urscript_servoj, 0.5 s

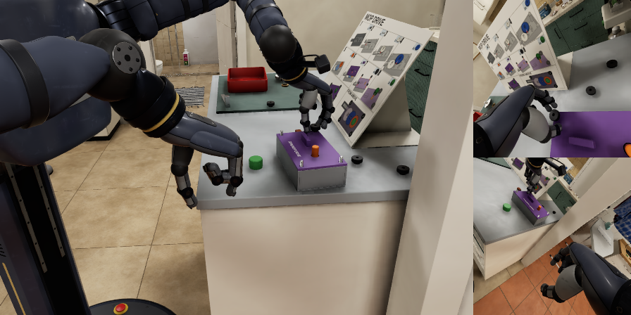R joints 99 54 -95 127 77 -56 32, 452 -107 1006, 0 0 -100, 69 72 0, 27, tips 15 17 124, 15 75 125, 6 43 74, -10 41 66, -21 39 59. L joints 114 50 -125 114 65 -88 122, 520 313 951, 0 0 -100, -53 -85 0, 32, tips 15 -24 124, 24 -70 125, 6 -71 125, -10 -41 63, -22 -40 56. Torso joints 674. Base. Camera 655 -511 1286, -33 83 -45, 93 35 -4
servoj([1.7331, 0.9479, -1.6606, 2.2125, 1.3461, -0.9775, 0.5571]) # right
rq_move(184) # right
set_thumb([0.015, 0.017, 0.124]) # right
set_index([0.015, 0.075, 0.125]) # right
set_middle([0.006, 0.043, 0.074]) # right
set_ring([-0.010, 0.041, 0.066]) # right
set_little([-0.021, 0.039, 0.059]) # right
servoj([1.9885, 0.8728, -2.1887, 1.9848, 1.1370, -1.5283, 2.1369]) # left
rq_move(171) # left
set_thumb([0.015, -0.024, 0.124]) # left
set_index([0.024, -0.070, 0.125]) # left
set_middle([0.006, -0.071, 0.125]) # left
set_ring([-0.010, -0.041, 0.063]) # left
set_little([-0.022, -0.040, 0.056]) # left
set_torso([0.674])
set_base([0.000, 0.000, 0.0000])

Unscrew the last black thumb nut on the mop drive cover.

servoj([1.7342, 0.9478, -1.6600, 2.2110, 1.3479, -0.9782, 0.5551]) # right
set_thumb([0.015, 0.018, 0.124]) # right
set_middle([0.006, 0.043, 0.073]) # right
set_little([-0.021, 0.038, 0.059]) # right
servoj([1.9998, 1.2291, -2.1619, 2.0650, 1.0567, -0.9368, 1.0219]) # left
rq_move(170) # left
set_thumb([0.014, -0.024, 0.124]) # left
set_index([0.023, -0.071, 0.126]) # left
set_ring([-0.010, -0.041, 0.066]) # left
set_little([-0.022, -0.040, 0.058]) # left
set_base([0.000, 0.000, -0.0002])
